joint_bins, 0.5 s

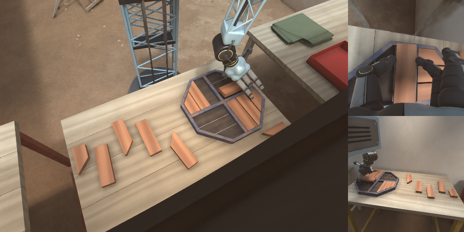R joints -33 70 -4 119 -49 -43 61, 478 375 872, 5 57 -82, 95 24 22, 49, tips 0 -37 175, 30 98 175, 0 35 178, -30 94 176. Torso joints 789. Base. Camera 983 -105 1586, -47 12 -88, 22 97 1

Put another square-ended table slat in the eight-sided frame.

128 130 128 127 130 127 127 57 128 128 128 128 128 128 128 128 128 128 128 128 128 128 128 128
